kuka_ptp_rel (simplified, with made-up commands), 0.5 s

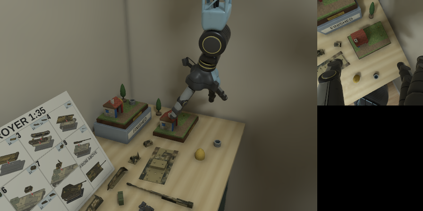R joints -53 62 -13 115 -12 -13 123, 544 376 147, 30 10 -95, 45 -89 5, 152, tips 0 -92 176, 30 124 157, 0 90 178, -30 124 157. Torso joints 820. Camera -302 631 610, 88 -13 -47, -15 -99 -1

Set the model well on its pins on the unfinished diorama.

PTP_REL {A1 -6.14, A2 4.38, A3 -3.60, A4 4.60, A5 12.40, A6 -9.66, A7 4.87}
GRIP(125.2)
SET_thumb({thumb_x 0.0, thumb_y 15.7, thumb_z -0.2})
SET_middle({middle_x 0.0, middle_y -17.7, middle_z -0.3})
